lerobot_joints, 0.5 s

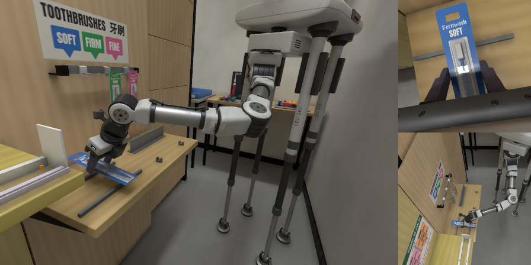R joints -36 70 78 74 -81 -69 29, 902 -108 811, 24 -45 -86, -89 -46 -1, 53. Torso joints 618. Base. Camera 1021 472 1120, -63 -70 -33, -75 65 7
{"j1.pos": -35.9, "j2.pos": 69.8, "j3.pos": 77.8, "j4.pos": 74.4, "j5.pos": -81.3, "j6.pos": -68.6, "j7.pos": 29.4, "grip.pos": 48, "t1.pos": 618.1, "forward.pos": 0.0, "left.pos": 0.0, "turn_left.pos": 0.0}

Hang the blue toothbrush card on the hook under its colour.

{"j1.pos": -46.9, "j2.pos": 60.2, "j3.pos": 73.2, "j4.pos": 87.7, "j5.pos": -85.2, "j6.pos": -59.0, "j7.pos": 34.2, "grip.pos": 46, "t1.pos": 618.0, "forward.pos": 0.1, "left.pos": -0.1, "turn_left.pos": 0.0}
